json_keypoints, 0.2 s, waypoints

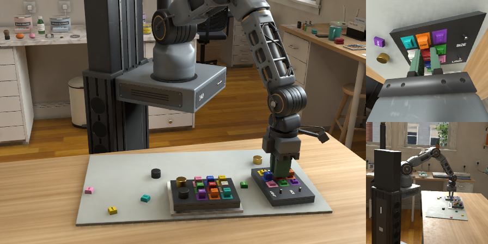R 489 -266 854, 0 0 -100, 58 -82 0, 17. Base. Camera 664 -1268 1392, -38 84 -38, 91 41 1
{"arm": {"points": [488.8, -265.7, 974.0, 478.3, -250.6, 854.0, 499.7, -280.9, 854.0]}, "base": [0.0, 0.0, 0.000]}

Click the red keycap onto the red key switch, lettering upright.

{"arm": {"points": [488.8, -265.7, 971.1, 483.1, -257.5, 851.1, 494.8, -273.9, 851.1]}}
